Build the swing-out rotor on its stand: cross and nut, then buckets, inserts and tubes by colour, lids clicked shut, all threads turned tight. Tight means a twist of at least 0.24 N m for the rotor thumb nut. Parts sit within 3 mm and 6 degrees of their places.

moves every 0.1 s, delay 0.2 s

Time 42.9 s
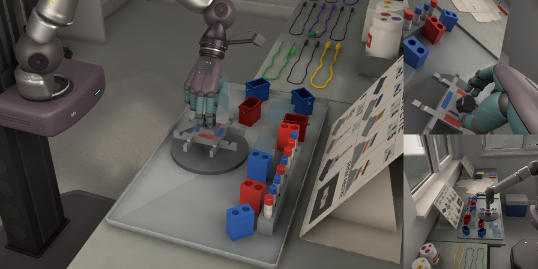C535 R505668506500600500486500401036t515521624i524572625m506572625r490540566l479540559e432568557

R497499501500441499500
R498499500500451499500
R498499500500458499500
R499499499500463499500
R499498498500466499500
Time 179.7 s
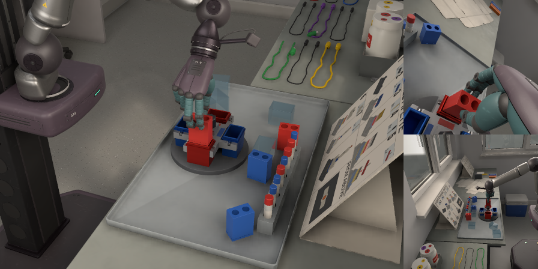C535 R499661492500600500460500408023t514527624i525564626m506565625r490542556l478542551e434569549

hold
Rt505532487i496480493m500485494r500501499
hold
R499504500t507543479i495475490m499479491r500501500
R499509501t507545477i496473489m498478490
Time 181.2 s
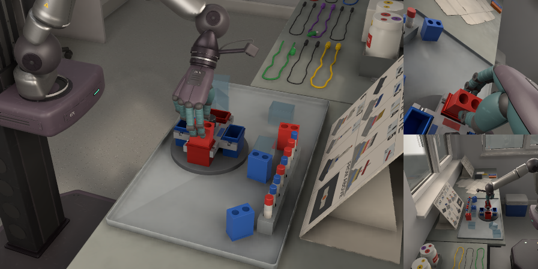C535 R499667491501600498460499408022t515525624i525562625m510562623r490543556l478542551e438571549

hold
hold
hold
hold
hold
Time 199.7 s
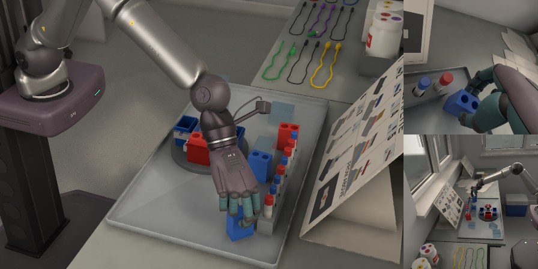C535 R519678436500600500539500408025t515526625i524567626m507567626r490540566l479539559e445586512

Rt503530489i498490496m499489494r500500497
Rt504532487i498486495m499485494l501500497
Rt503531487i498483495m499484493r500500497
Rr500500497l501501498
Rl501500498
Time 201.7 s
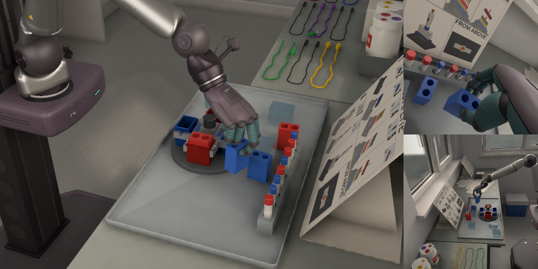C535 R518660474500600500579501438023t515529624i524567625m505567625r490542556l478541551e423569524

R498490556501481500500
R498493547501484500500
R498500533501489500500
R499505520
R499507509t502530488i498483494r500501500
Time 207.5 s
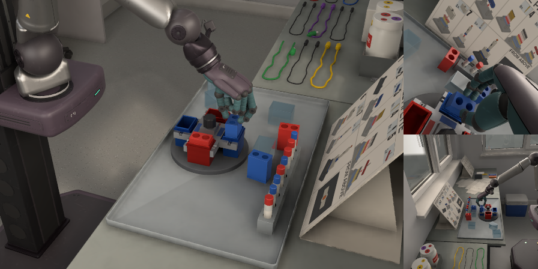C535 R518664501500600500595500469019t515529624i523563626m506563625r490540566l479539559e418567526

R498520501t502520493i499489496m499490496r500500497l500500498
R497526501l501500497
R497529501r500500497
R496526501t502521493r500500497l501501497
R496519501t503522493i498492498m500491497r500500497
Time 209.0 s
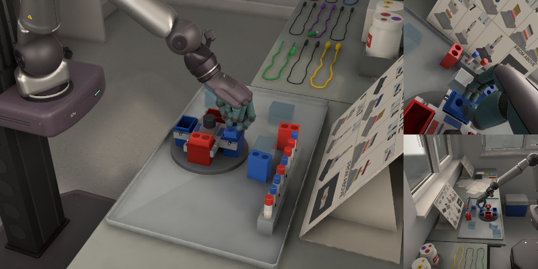C535 R519669501500600500595500469000t516543620i523556624m506557623r490542557l478541551e420568525

hold
R499499500r500500502l500500502
R499498500t500494500i500505500m500505500
R499492500t500483500i500517500m500516500
R500485500500499500500t500480500i500519500m500519500
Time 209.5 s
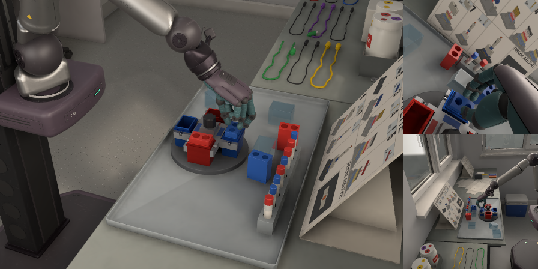C535 R519668501500600500595500469015t515532624i524562625m507563625r490540566l479539559e420568525

R503483501500493500500
R507485502500487500500
R511492502500481500500
R514497503501478500500
R515501503501476500500
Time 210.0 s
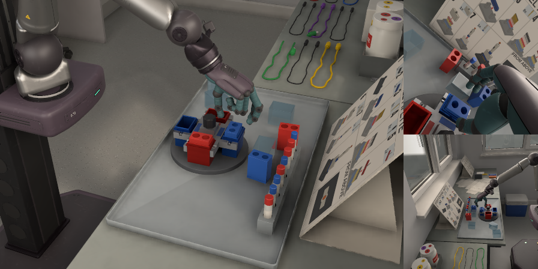C535 R520664501500600500597500477055t515512624i524582626m507582625r490540566l479539559e418569521

R516503504501476499500
R516503503500476499500
R517504503500477499500
R517504503500477499500
R516504503500477500500
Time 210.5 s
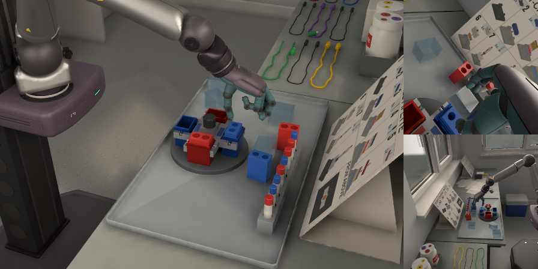C535 R527664503500600500599500511056t515511624i524582625m507582625r490540566l479539559e420578504

R516504503500477500500
R516504504500476500500
R517504504500476500500e521536474
R517504504501476500500e524536478
R517504504500477500500e526536483
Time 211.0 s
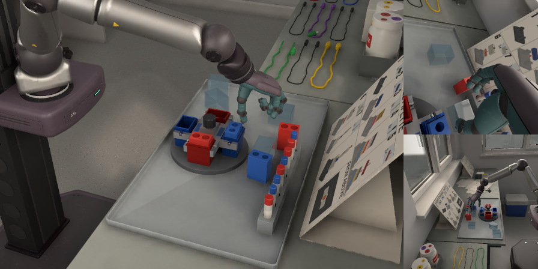C535 R534666504500600500590500543056t515511624i524582625m507582625r490540566l479539559e427590492

R516504504500477500500e528534489
R516504504500477499500e530533493
R516505504500477500500
R517505504500476500500
R517505504500476500500
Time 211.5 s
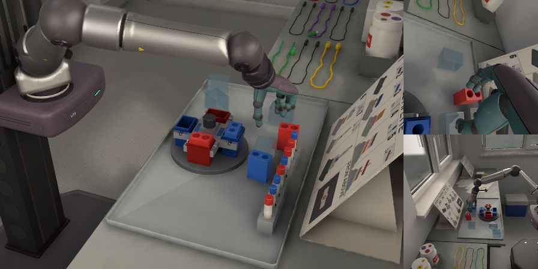C535 R541668505500600500571500570056t515511624i524582625m507582625r490540566l479539559e438604487

R517504504500476500500
R516504504500477500500
R516504504500477500500
R514504504500479500500
R510503503500485500500
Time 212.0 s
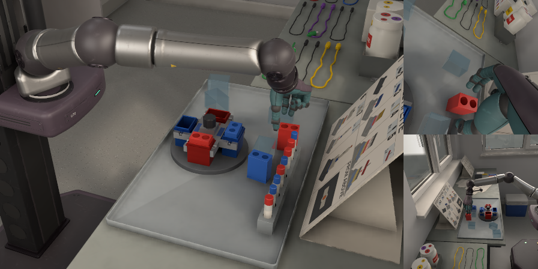C535 R549670506500600500544500590056t515511624i524582625m507582625r490540566l479539559e454617492

hold
hold
hold
hold
hold
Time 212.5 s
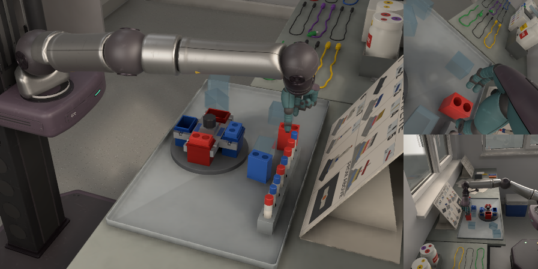C535 R552671507500600500528500596056t515511624i524582625m507582625r490540566l479539559e462622497

hold
R499499501
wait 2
R498506501t500513500i500488500m500488500
R498513501
R498520501t500512500i500488500m500488500
R499522500t500510500i500487500m500488500
R499516500t500509500i500494500m500489500
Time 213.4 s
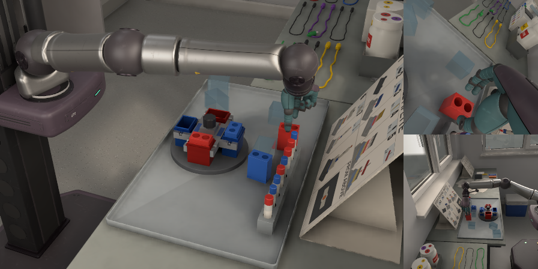C535 R552673508500600500528500596035t515522624i524571626m507572625r490540566l479539559e461623497

R499507500t500506500m500494500
Rt500506498i499496498m499498498
Rt502518494i498490497m499492496r500500498l500500498
Rt503529489i498484495m499487494r500500497
Rt504531488i498483495m499485494l501500497
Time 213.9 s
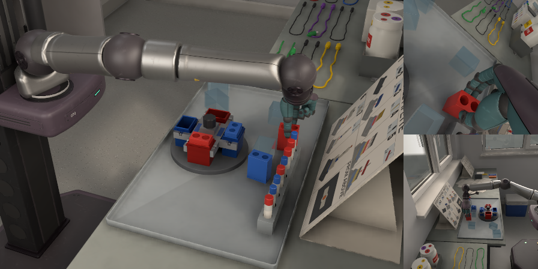C535 R552678508500600500528500596025t515526625i524565626m506566626r490540566l479539559e461624496

Rt503531488i498482494m499484493r500500497
R499499499r500500497l501501498
R498493499l500500498
R497484500r500500497l500500498
R491469502
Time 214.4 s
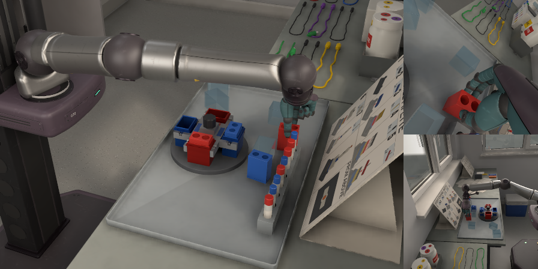C535 R552678508500600500529500596023t515527624i524565626m506565625r490540561l479540556e461624496

R483458505500501500500t504531488r500501497l500500498
R468458509500502500500
R454464513500503500500e450459475
R442474516r499501498l500501499e439458473
R436481517500502500500
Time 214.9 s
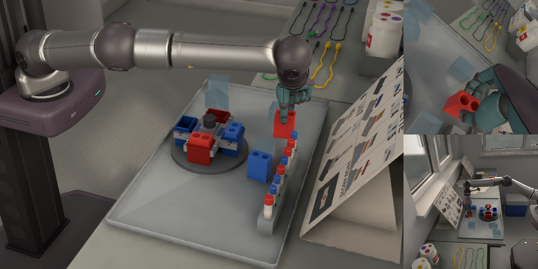C535 R546665509500600500530500595023t515527624i524564626m506565625r491541558l479540553e451612492

R434485518500502500500
R435487519501502500500r500502499l500501499
R442489517501502500500
R451493515501502501500
R466500510
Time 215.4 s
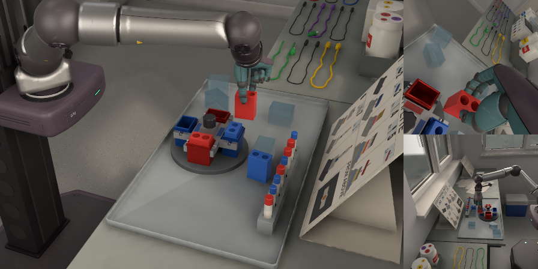C535 R521658517501600500533500594023t515527624i524564626m506565625r490542556l478541551e425596486

R479506506
R490507503
hold
R498501501
hold
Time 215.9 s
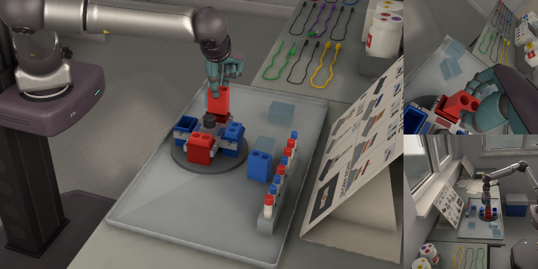C535 R510659520500600500534500594023t515527624i524564626m506565625r490543556l478541551e417593486

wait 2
R499500501
R499501501500501500500
R498502502
R498503502500502500500
R499505501
R499506501
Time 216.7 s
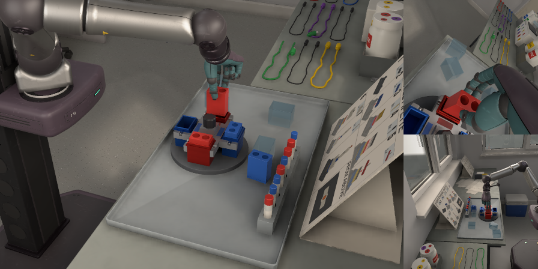C535 R509659521499600500535500594023t515527624i524564626m506565625r490543556l478541551e417592486

hold
R499502500
R499501500
hold
hold
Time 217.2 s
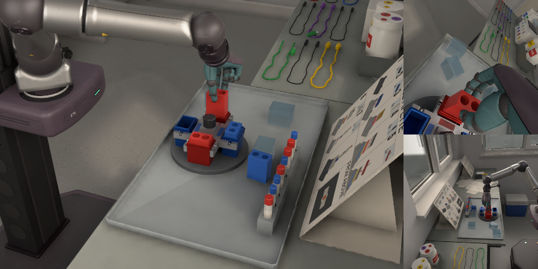C535 R509661521500600500536500593023t515527624i524564626m506565625r490543556l478541551e417593486

R499507500t507542479i496476490m499479490
R498513499t507544477i496475489m499478489
R498520498t507544477i495474489
R498526498
R498528498500499501500t506544477i493477490
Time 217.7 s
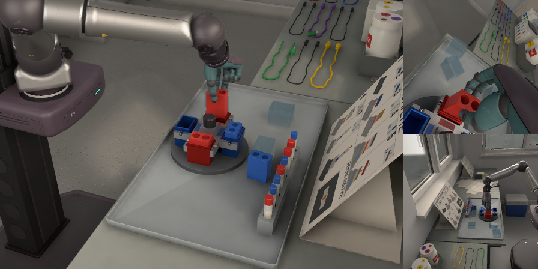C535 R509662521500600501536499593022t515527624i527563625m507565625r490543556l478541551e417593485

R498530499
R499524499
R499518499
hold
hold
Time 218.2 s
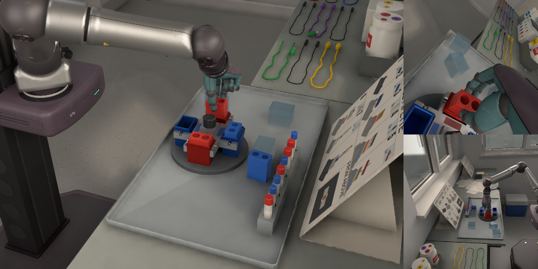C535 R509668521500600501536499593022t515527624i524564625m507564624r490543556l478541551e418596484

hold
R499514499
R499517499
R499518499
hold
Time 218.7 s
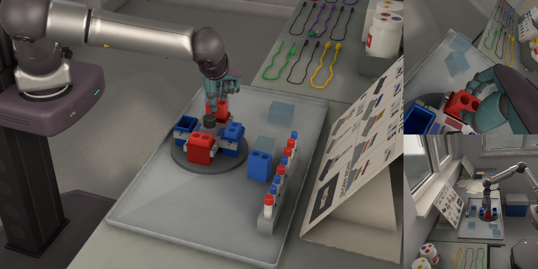C535 R509669521500600501536499593022t515527624i524564625m507564624r490543556l478541551e419596483

hold
hold
hold
hold
R499506499t502524492i498487496m499488496
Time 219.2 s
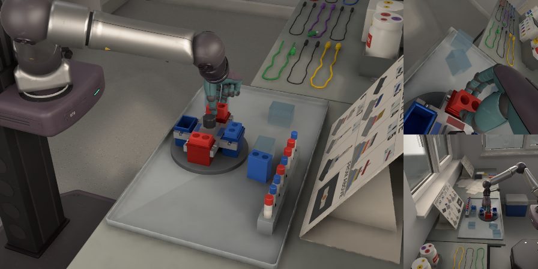C535 R509671521500600501536499593022t515527624i524564625m507564624r490543556l478541551e419597483

R500503500t501500500i500499500m500499500
R500501500t500498500i500502500m500502500
R500499500t500497500i500504500m500504500
R499495500i500504500m500504500
R499490500t500498500
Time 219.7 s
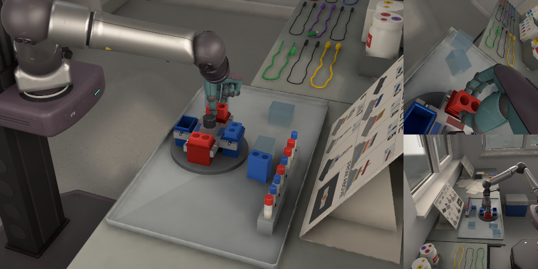C535 R509671521499600501535500593027t515524624i524565625m508566624r490543556l478541551e419597483

R498487499499499499500t500499500i500502500m500501500r500499502l500499501
R498487499r500496504l501497503
R499491499t500501501m499501501r500499505l501498505
Rr500499503
Rr500501505l500500503
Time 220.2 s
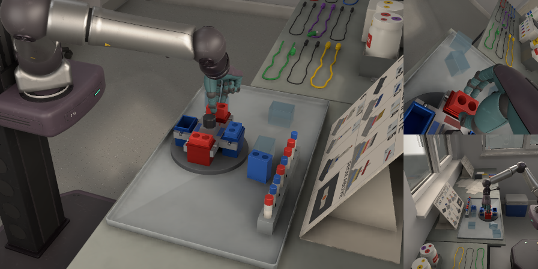C535 R509667520500600500535500594032t515522624i524569625m508569624r490541558l478539553e418595484

Rt500501500
Rl500500502
Rr500500502
Rl501500502
hold
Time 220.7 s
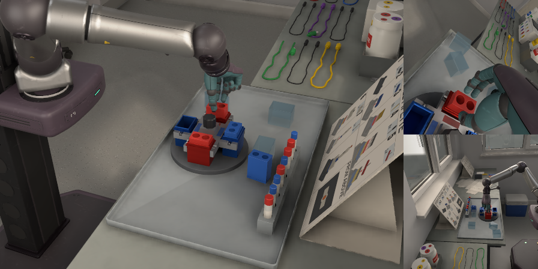C535 R509667520500600500535500594031t515524625i524569625m507570625r490541564l478539557e418595484

Rr500499501
Rl500500501
hold
hold
hold
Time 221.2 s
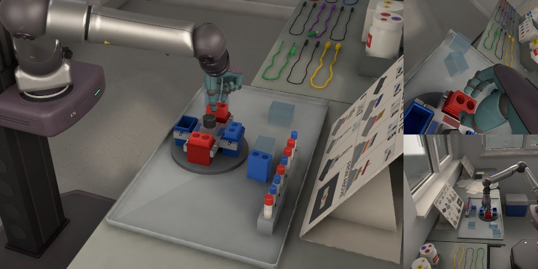C535 R509667520500600500535500594031t515524624i524569625m507570625r490540566l479539559e418595484

hold
R499498500t500505500i499495500m500495500
R499498500500499499500e499504497
R499497500t500505500m500495500
R499499501t500505500i500496500m500495500
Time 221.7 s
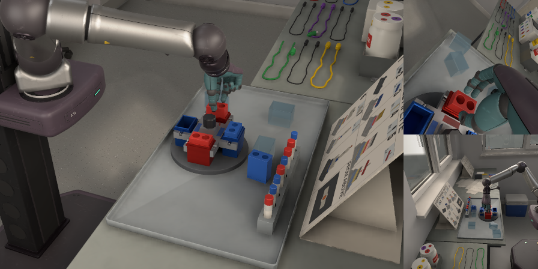C535 R509667520500600500535500594026t515526624i524567625m507568625r490540566l479539560e418595484

R499502501t501511497i500495499m499495498r500500499l500500499
R498507501t500502500i500498500m500498500r499500500l501500500
R498513500t501514495i499493498m499493497r500500499l500500499
R498518500t500509497i499496499m500494498r500500497l501500497
R498523500t500503499i500499500m500496499
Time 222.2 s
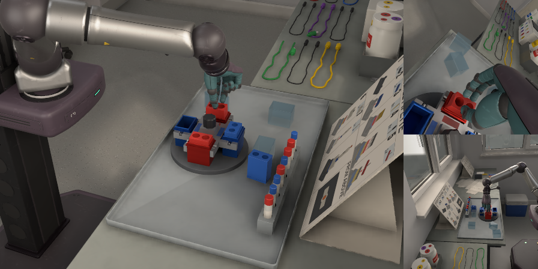C535 R509667520501600500534500594013t516534623i523561625m506563625r490540566l479539559e418596484

R498524500
R498521500500500501500r500501499l500501499
hold
R498515499
R498514499
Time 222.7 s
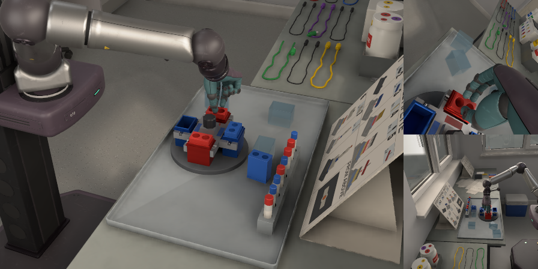C535 R509670521501600500534500594013t515532623i523559624m506561624r490541562l479539556e418597483

R498510499
R499505499
R499500499
R499495499
R499494499t500505499
Rt500504499i500500499m500497499r500500499
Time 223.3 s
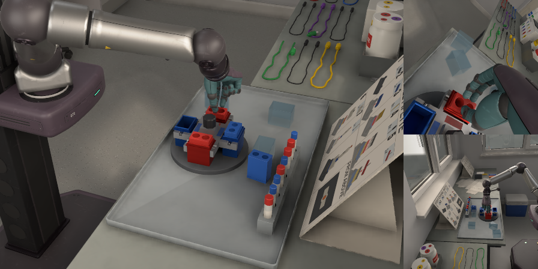C535 R509670520500600500534500594009t516536623i523559624m506561625r490541562l479540556e418597483

Rt499495502i501502501m500501501r500500502l500500503
hold
Rm500503501l500500502
Ri500501500r500500502l500500501
Rl500499501
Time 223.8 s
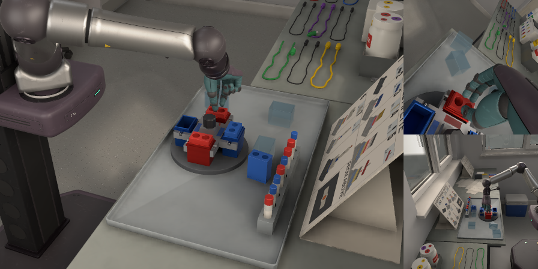C535 R509668520500600500534500594014t515533624i524561626m506561625r490541564l479540558e418596484

hold
Rr500499501
hold
hold
hold
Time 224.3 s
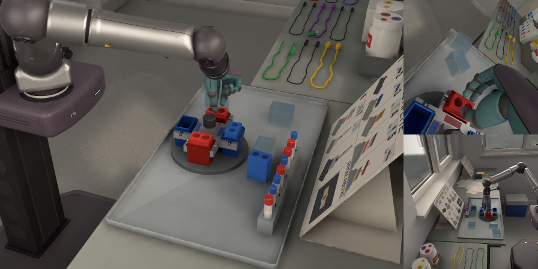C535 R509668520500600500534500594015t515532624i524562625m506562625r490540566l478539560e418596484

hold
hold
hold
hold
R500493499t500493500i500507500m500507500
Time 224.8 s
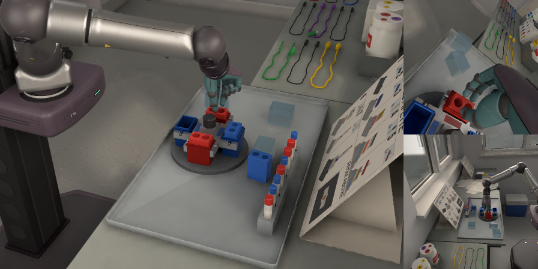C535 R509668520500600500534500594015t515532624i524562625m506562625r490540566l478539560e418596484

R501487497t500489500i500511500m500511500
R505485490500502500500m500510500
R510489481500503500500
R519496467500505500500
R525501456500505500500
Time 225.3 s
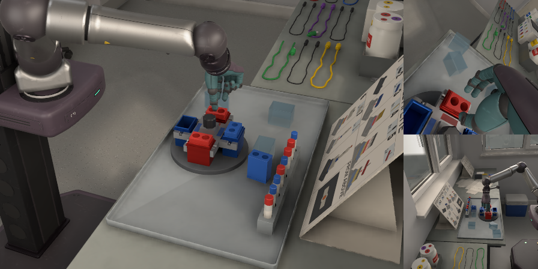C535 R511664517500600500535500594036t514522624i524572625m506573625r490540566l478539560e418596484

R530505448500506500500
R531506445500507500500
R532507444500507500500
R532507445499507500500
R529507449499506500500
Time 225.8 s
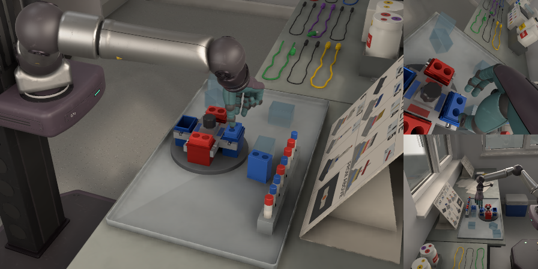C535 R522666497500600501543499590037t514521624i524573625m506573625r490540566l478539560e427604481

R524507457499506500500
R516509470
R509511482
R504509493
hold
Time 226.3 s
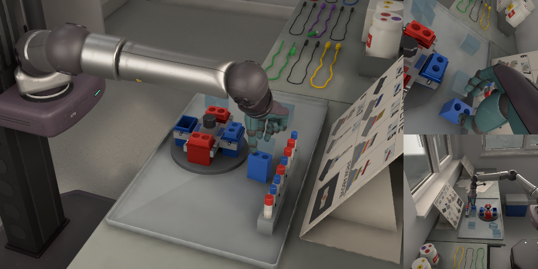C535 R532670480500600500550500587037t514521624i524573625m506573625r490540566l478539560e437613481

R500502500
hold
hold
hold
hold
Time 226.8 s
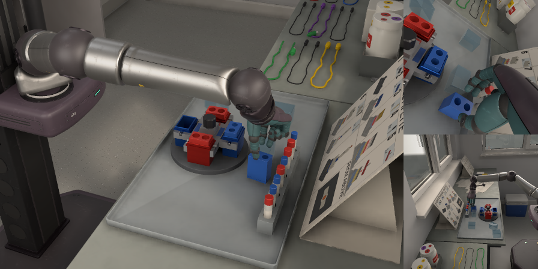C535 R532671480500600500550500587037t514521624i524573625m506573625r490540566l478539560e438614481

hold
hold
hold
hold
hold
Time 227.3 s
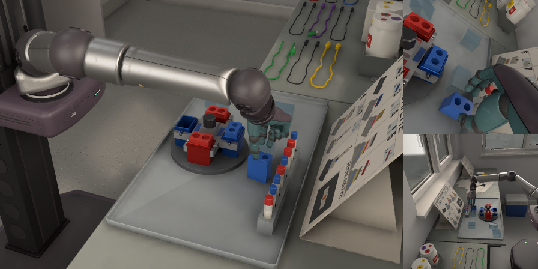C535 R532671480500600500550500587037t514521624i524573625m506573625r490540566l478539560e438614481

hold
hold
R499505501
R499511501500501500500
R499518501
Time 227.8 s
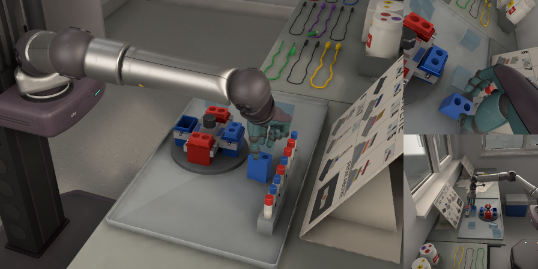C535 R532671480500600500550500587037t514521624i524573625m506573625r490540566l478539560e438615481

R499519500
R499514500
R499507500
hold
hold
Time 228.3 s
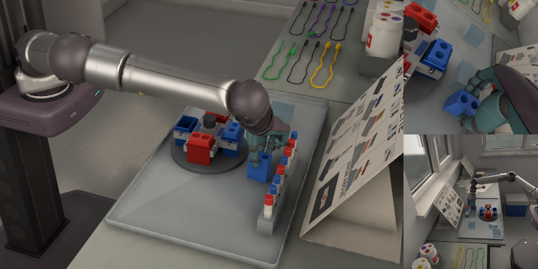C535 R532678480500600500550500586037t514521624i524573625m506573625r490540566l478539560e438617480

hold
hold
hold
hold
hold
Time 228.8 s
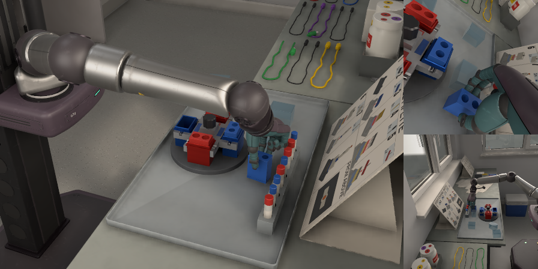C535 R532678480500600500550500586037t514521624i524573625m506573625r490540566l478539560e438617480

hold
hold
hold
hold
Rt501512500i500488500m500488500
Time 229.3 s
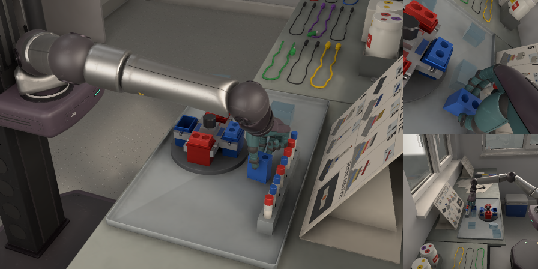C535 R532678480500600500550500586037t514521624i524573625m506573625r490540566l478539560e438617480

hold
Rt500508500i500492500m500492500
Rt501509497i499499498m500499498r500500499l501500499
Rt502522492i498494497m500494496r500500497l501501498
Rt504532487i497487495m499488494l501500497
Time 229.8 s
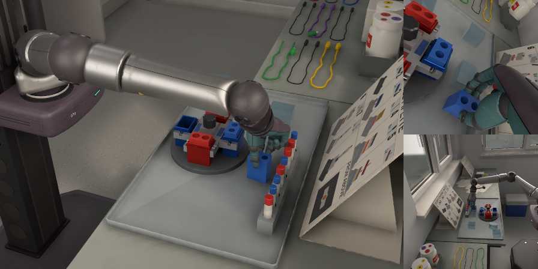C535 R532678480500600500550500586025t515526625i524566626m506566626r490540566l479539559e438617480

Rt503529488i498485495m499486494r500500497
Rt503529488i498482494m499483493r500500497l500500498
R500499501t503528489r500500497l501500498
Ri498482495r500500497l501501498
R500495501500501500500
